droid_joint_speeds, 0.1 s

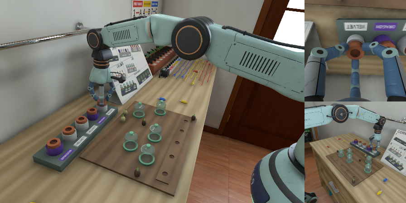R joints 10 69 32 1 71 -74, 686 -129 75, 2 0 -100, 46 89 1, 31, tips 0 -23 147, 20 12 146, -21 12 146. Torso joints 292. Base. Camera 279 454 481, 26 -83 -49, -93 -35 11

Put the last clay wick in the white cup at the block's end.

[0.00, 0.05, -0.02, 0.00, -0.03, 0.00, 0.88, 0.000, 0.000, 0.000, 0.000, 0.000, 0.000, 0.000, 0.000, 0.000, 0.000, 0.000, 0.000, 0.00]
